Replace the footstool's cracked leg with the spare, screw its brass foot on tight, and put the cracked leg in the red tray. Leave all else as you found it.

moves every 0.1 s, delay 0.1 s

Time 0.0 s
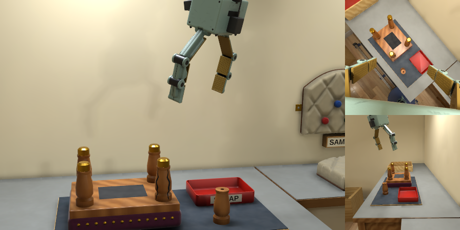C510 R516536513480596517560499580176e608370461

hold
B495500500
B483500500
B467500500
B456500500
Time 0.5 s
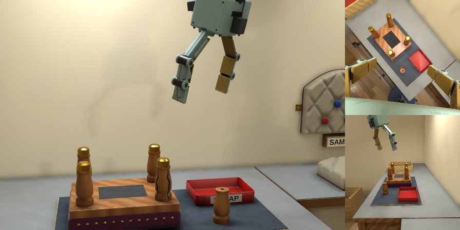C510 R523536514480597517560498580176e614371462

B453500500
B458500500
B470500500
B486500500
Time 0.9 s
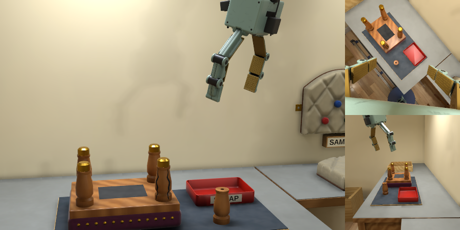C510 R541535517479596517560499580176e632370465

hold
hold
hold
hold
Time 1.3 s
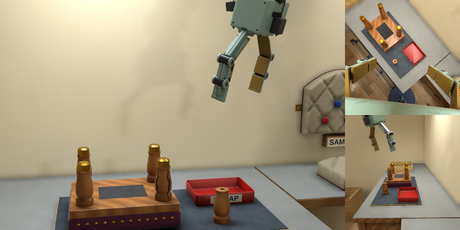C510 R541536517480596517560499580176e633370465

hold
R496501499498508502460
R491502498496518503460
R487503497494527505460
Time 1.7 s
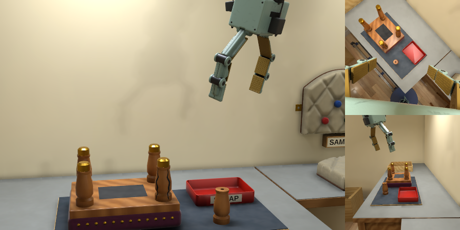C510 R539536517479596517570502572173e631371466

R486504497493532506460
R487503497492535507460
R487503497492536507460
R488503497492536507460
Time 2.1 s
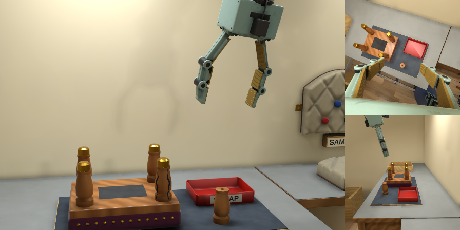C510 R533537515479596517595516527117e627373466

R489503497492536507460
R490503497491536507460
R490502497491536507468
R490502498492536506500
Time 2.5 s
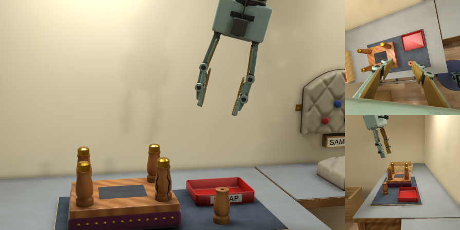C510 R529539514479596516592525471059e623374467

R490502498492536506500
R491503498491536506500
R491503498491537506500
R491502498491537505500
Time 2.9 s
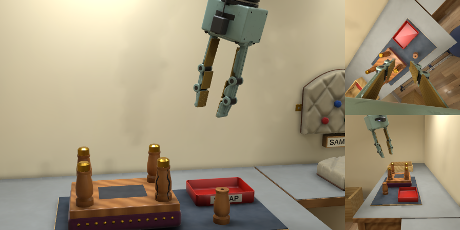C510 R525540513479597515560525424056e620376467

R491501498491537505500
R491502498492537505500
R491503497492538505500
R491503497491538504500
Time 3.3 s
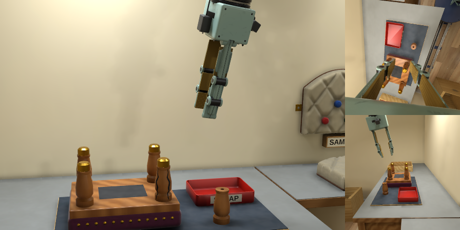C510 R521541512481597515507516402056e616378468

R491502499491538504500
R491502498492538503500
R491502498492538503500
R492503498492539503500
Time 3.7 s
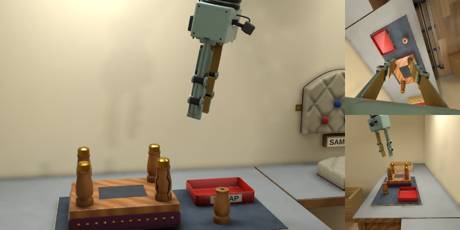C510 R517542511484598512451503413056e612380469

R491502498492539503500
R491502497493539502500
R491503498493539502500
R491504498493539502500
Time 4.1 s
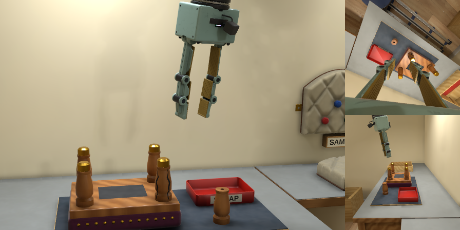C510 R513542511487599510414494449056e609382469

R491503498494539502500
R491503498494539501500
R491503497494539501500
R490504498494539501500
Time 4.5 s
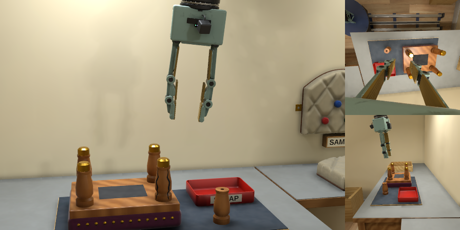C510 R509544510491599507402490515056e602386471

R490504497495539501500
R490504498495539500500
R490505498495539500500
R490505498496539500500
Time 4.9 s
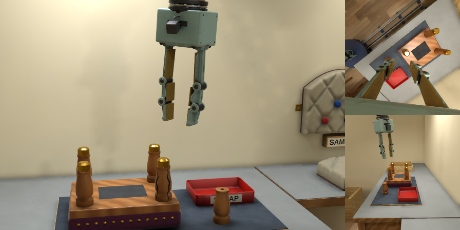C510 R505546509495600504427493568056e597389473

R490506497497539500500
R489508497497539499500
R488508497497539499500
R488509498498537499500
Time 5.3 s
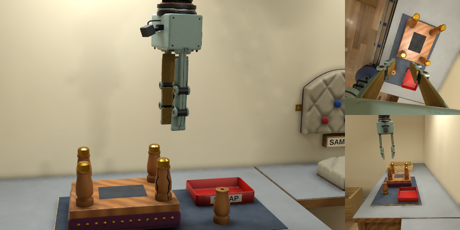C510 R501548508498600502470497595056e593393473

R490512498498533499500
R492515498499521500500
R494516499499509500500
R497510499
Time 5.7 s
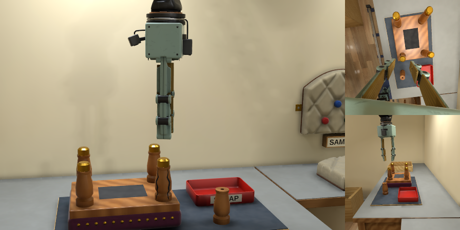C510 R496555507500600500511500599056e585399475

R499503500500500500500
hold
hold
hold
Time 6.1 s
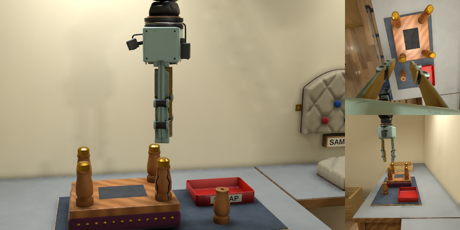C510 R496555507500600500511500599056e584399475

R500511500500500500490
R500522501
R499527501
R499523500
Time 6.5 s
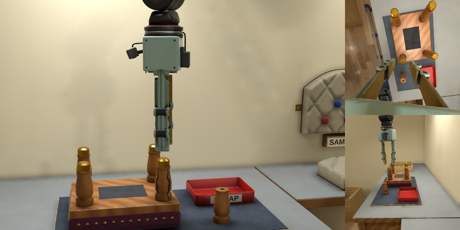C510 R496563507501600500511500599056e581403477

R500520500
R500518500
R500509500
hold
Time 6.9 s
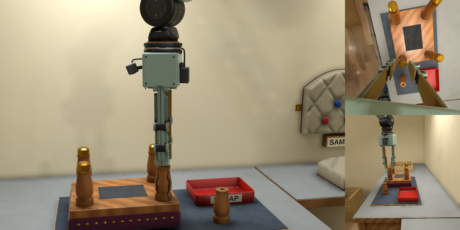C510 R496570507500600500511500599046e578406478

hold
R500500500500500501460
R500501500500500500460
R500500500500500500460
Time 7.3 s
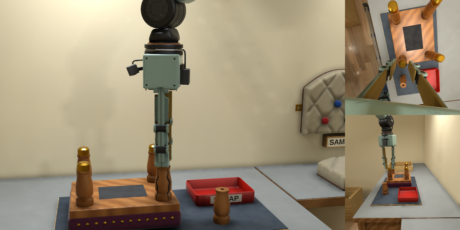C510 R496570507500600500511500599046e578406478

R500500500500500500460
hold
hold
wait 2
R500500500500495500500
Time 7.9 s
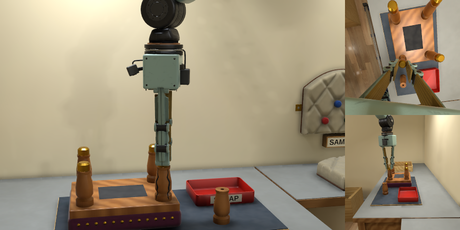C510 R496570507500600500511500599029e578406478

R501500500500487500500
R501500500500475500500
R501500500500465500500
R501500500500460500500
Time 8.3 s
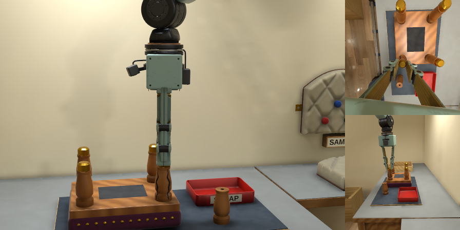C510 R496570507500600500484500599029e578406478

R501500500500460500500
R500499500500460500500
R500499500500459500500
R500499500500459500500
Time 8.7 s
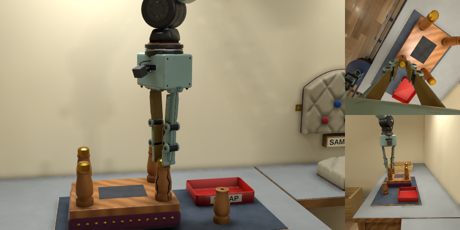C510 R496570507500600500431500572029e578406478

R500499500500460500500
R500499500500460500500
R500499500500460500500
R500499500500460500500
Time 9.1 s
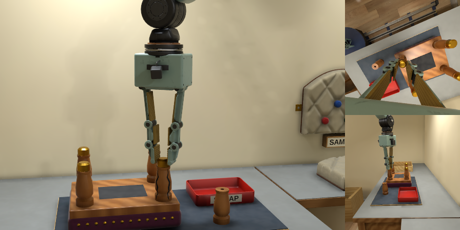C510 R496570507500600500402500519029e578406478

R500499500500460500500
R500499500500460500500
R500499500500460500500
R500499500500460500500
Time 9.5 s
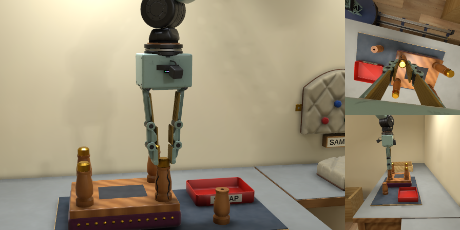C510 R496570507500600500408500460029e578406478

R500499500500460500500
R500499500500460500500
R500499500500460500500
R500499500500460500500
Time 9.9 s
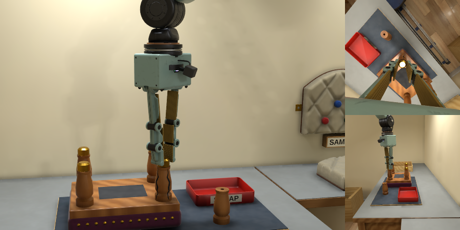C510 R496570507500600500448500415029e578406478

R500499500500460500500
R500498500500460500500
R500498500500460501500
R500498500500460501500
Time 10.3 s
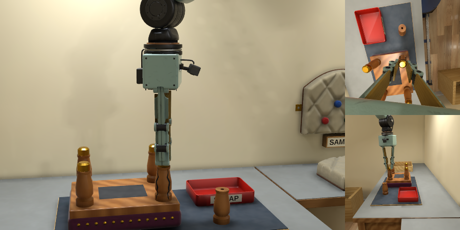C510 R496570507500600500505500400029e578406478

R500498500500460500500
R500498500500460499500
R500498499500460500500
R500498499500460500500
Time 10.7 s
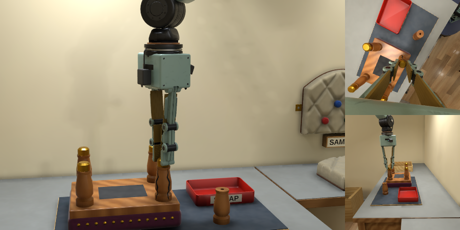C510 R496570507500600500555500417029e578406478

R500498499500460500500
R500498500500460500500
R500498500500460500500
R500498499500460500500
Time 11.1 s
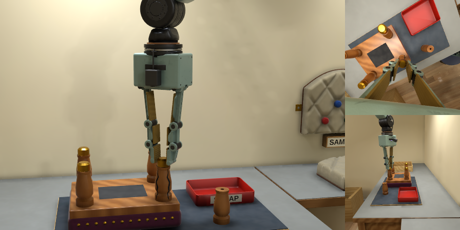C510 R496570507500600500595500470029e578406478

R500498499500460500500
R501498499500460500500
R501498500500460500500
R501498500500460500500
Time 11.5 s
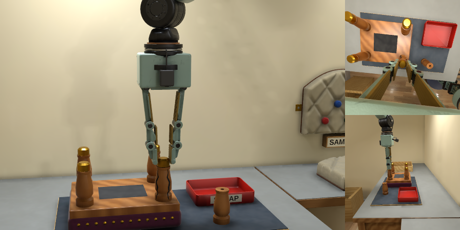C510 R496570507500600500595500530029e578406478

R501497500500460500500
R501497499500460500500
R501497500500465500500
R501497500500480500500
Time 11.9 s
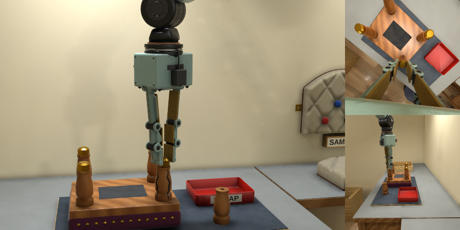C510 R496570507500600500562500579029e578406478

hold
hold
R500499500500506500514
R500500500500513500500
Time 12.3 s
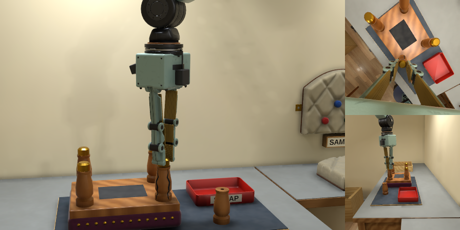C510 R496570507500600500553500585029e578406478

R500500500499525500500
R500501500499536500500
R500500501500540500500
R500500500500541500500
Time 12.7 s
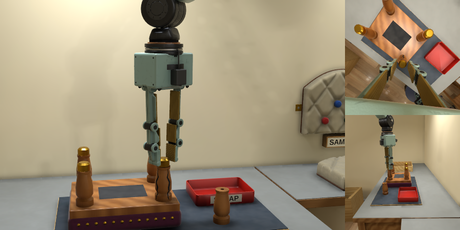C510 R496570507500600500583500555043e578406478

R500500500500541500500
R500500500500540500500
R500500500500540500500
R500500500500541500500
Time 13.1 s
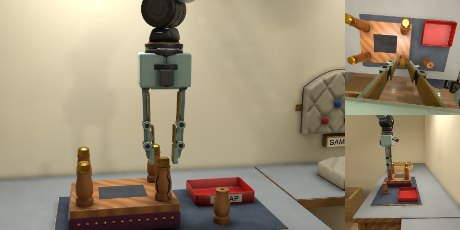C510 R496570507500600500600500497043e578406478

R500500500500540500500
R500500500500540499500
R500500500500541500500
R500501500500540500500
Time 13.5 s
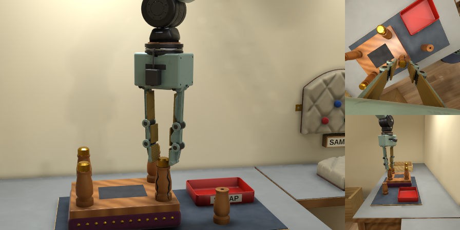C510 R496570507500600500580500440043e578406478

R501500500500540500500
R499500500500541500500
R500500500500541500500
R500500500500540500500
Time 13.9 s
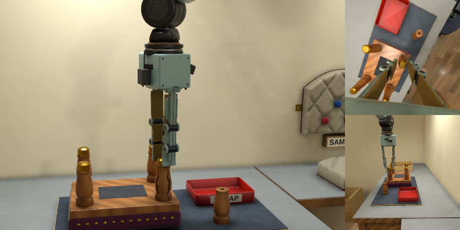C510 R496570507500600500530500405043e578406478

R500500500500540500500
R500500500500540500500
R500500500500541500500
R500500500500541500500
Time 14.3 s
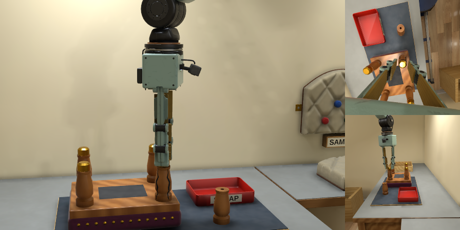C510 R496570507500600500471500404043e578406478

R500500500500540500500
R500500500500540500500
R500500500500541500500
R500500500500540500500
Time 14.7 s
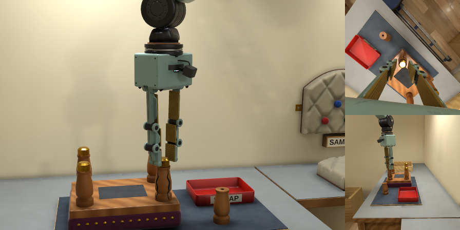C510 R496570507500600500421500439043e578406478

R500500500500540500500
R500500500500541500500
R500500500500541500500
R500500500500540500500
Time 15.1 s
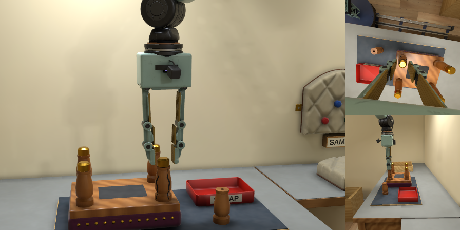C510 R496570507500600500400500496043e578406478

R500500500500540500500
R500500500500541500500
R500500500500540500500
R500500500500540500500
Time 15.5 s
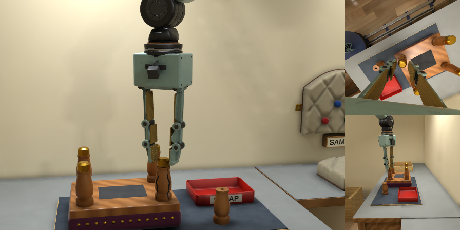C510 R496570507500600500416500555043e578406478

R500500500500528500460
R500500500500507500460
R500500500500485501460
R500500500500469501500
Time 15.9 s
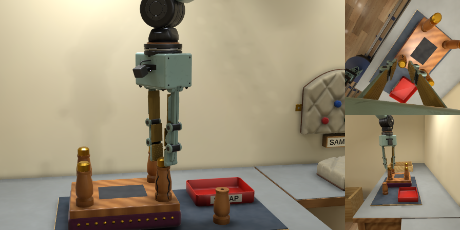C510 R496570507500600500434500575039e578406478

R500499500500462500467
R500499500500459500500
R500499500500459500500
R500499500500460500500
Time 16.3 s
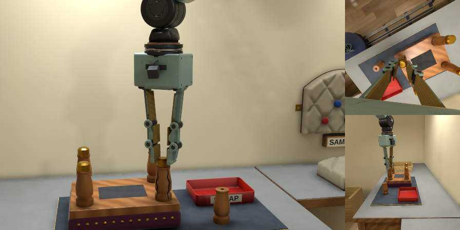C510 R496570507500600500404500527029e578406478

R500499500500460500500
R500499500500459500500
R500499500500459500500
R500499500500459500500
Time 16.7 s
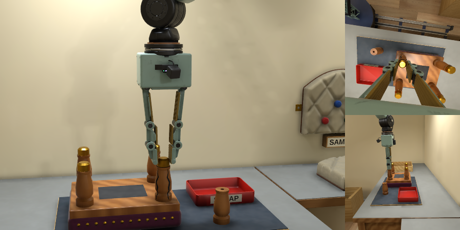C510 R496570507500600500406500467029e578406478

R500499500500460500500
R500499500500460500500
R500499500500460500500
R500499500500459500500
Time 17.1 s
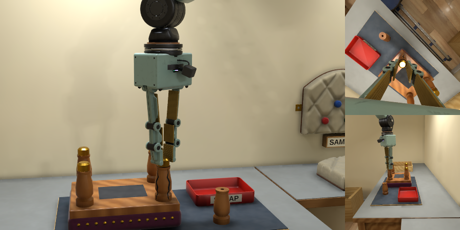C510 R496570507500600500436500423029e578406478

R500498500500459500500
R500498500500459500500
R500498500500460500500
R500498500500460500500
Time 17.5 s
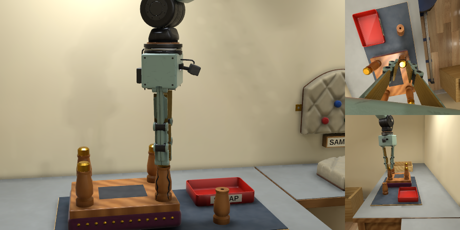C510 R496570507500600500500500400029e578406478

R500498500500459500500
R500498500500459500500
R500498500500460500500
R500498500500460500500
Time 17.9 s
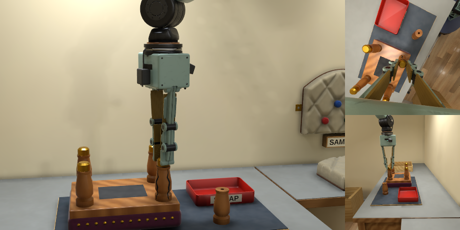C510 R496570507500600500557500418029e578406478

R500498500500459500500
R500498500500459500500
R500498501500459500500
R500498501500460500500
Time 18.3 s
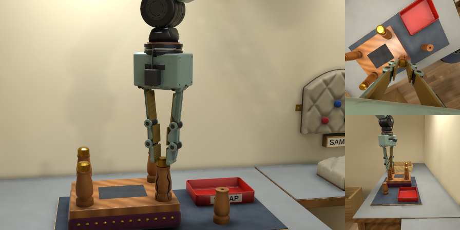C510 R496570507500600500594500466029e578406478

R500498500500460500500
R500497500500460500500
R500497500500459500500
R500497501500459500500
